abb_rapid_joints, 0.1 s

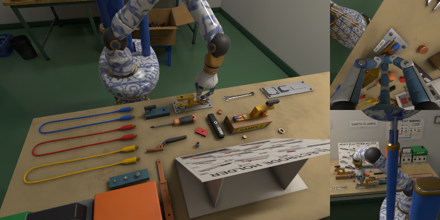R joints -88 41 -53 101 34 60 11, 361 341 52, 1 -7 -100, 98 20 -1, 0, tips 0 -8 145, 6 2 144, -5 2 145. Torso joints 448. Base. Camera 812 68 583, -61 14 -78, 22 98 1
MoveAbsJ [-88.4,40.8,-53.4,100.9,33.5,59.5,11.2], vmax, fine, tool0;
g_MoveTo 0.0;
Set_thumb [0.0,-8.3,145.2];
Set_index [6.1,1.6,144.2];
Set_middle [-5.0,2.1,144.6];
Set_torso [448.3];
Set_base [0.0,0.0,0.0];

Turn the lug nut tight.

MoveAbsJ [-84.1,37.2,-46.7,101.2,28.4,57.0,-15.0], vmax, fine, tool0;
Set_thumb [0.0,-9.3,146.2];
Set_index [8.1,4.6,146.2];
Set_middle [-8.0,5.1,146.6];
Set_torso [449.8];
Set_base [0.1,0.1,0.0];
